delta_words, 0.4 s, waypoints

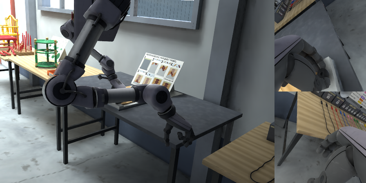R 185 468 860, 0 100 0, 98 0 22, 56, tips 15 11 124, 24 82 125, 5 82 125, -11 40 66, -27 38 59. L -87 561 1527, 0 100 0, -81 0 59, 21, tips 17 -29 124, 22 -65 125, 5 -65 125, -12 -43 55, -28 -40 50. Base. Camera 613, 2 30 95, 100 -7 0

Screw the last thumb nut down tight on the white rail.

R right 0 open 1t500500500i500500500m500499500r500500500l500500500 L right 12 up 34 away 1 ccw 1 open 12t499506500i501494500m500494500r500501505l500501504 B500500500
